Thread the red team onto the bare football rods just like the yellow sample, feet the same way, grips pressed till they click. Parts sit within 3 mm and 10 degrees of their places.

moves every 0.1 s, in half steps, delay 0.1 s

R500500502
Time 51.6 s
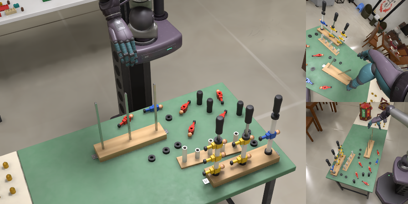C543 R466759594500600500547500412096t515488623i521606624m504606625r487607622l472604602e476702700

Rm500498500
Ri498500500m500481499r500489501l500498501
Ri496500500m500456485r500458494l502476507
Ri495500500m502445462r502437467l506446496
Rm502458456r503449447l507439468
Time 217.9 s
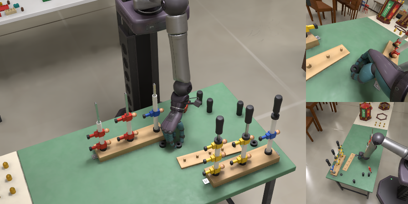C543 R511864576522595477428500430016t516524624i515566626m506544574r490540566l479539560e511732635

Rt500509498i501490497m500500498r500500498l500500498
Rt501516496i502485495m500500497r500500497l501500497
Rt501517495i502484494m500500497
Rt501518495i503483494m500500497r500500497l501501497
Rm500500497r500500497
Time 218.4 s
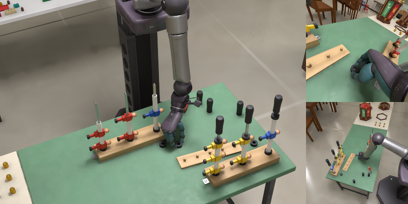C543 R511864576522595478428500430014t516525624i515564625m506544571r490540564l479539557e511732635

Rm500500497l500500498
R498494500m500500497r500500497l500500498
R498466500
R498430502m500500497r500501497l500501498
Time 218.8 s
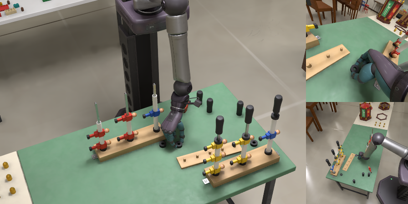C543 R511864576522595478428500430013t515525624i516564625m506544568r490540561l479540554e511732635

R496386501
R493356503m500500497r500501498l500501498
R489336502e487368573
R485330505e479368582
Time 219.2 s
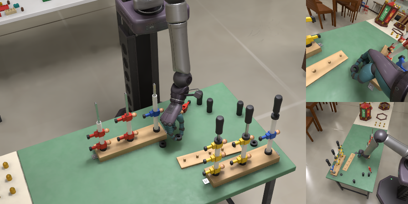C543 R511849576522595477428500430013t515525624i516564625m506544565r490541558l479541552e511719640

R481328507m500501499r499501499l500501499e469374590
R472330507e457382594
R464332508
R453336510
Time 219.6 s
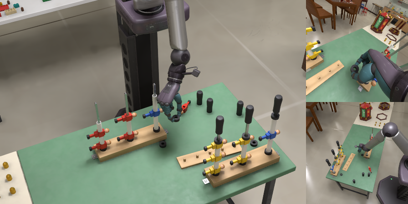C543 R508822577522595477428500431014t515525624i516564625m506545563r490542556l478542551e506698654

R430348514
R405364517
R378392523
R357420525
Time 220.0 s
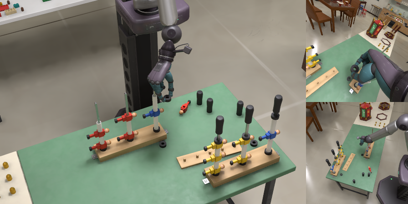C543 R498797578522595477428500431014t515525624i516564625m506545563r490542556l478542551e494683669

R344452529
R340476528t503518495i502484495r500501499
R355490527
R376496522
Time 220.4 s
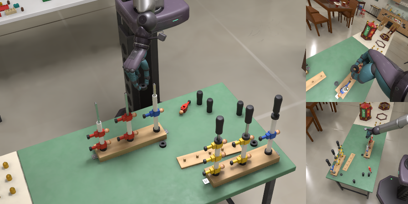C543 R475787582522595478428500430014t515525624i516564625m506545563r490542556l478542551e482677679

R407498518
R437500513
R464500508
hold
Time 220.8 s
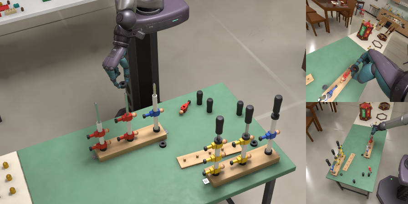C543 R458787585522595478428500430014t516526624i516564625m506545563r490543556l478542551e474677681

R495498503
hold
hold
hold
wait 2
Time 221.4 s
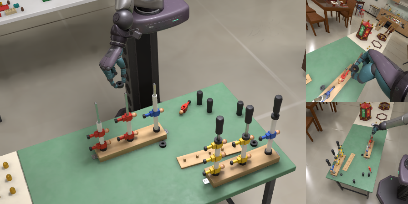C543 R456787585522595478428500430014t516526624i516564625m506545563r490543556l478542551e473677681

R512500490
R522502480
R529504475
R527506476
R517512487
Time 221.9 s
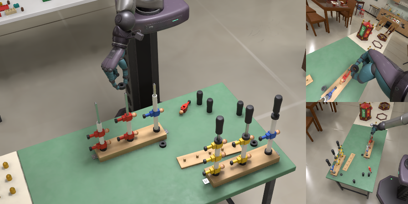C543 R459787583522595478428500430014t516526624i516564625m506545563r490543556l478542551e474678679

R509514494
R502518498
R500520502t501517496e524506480
R500522502
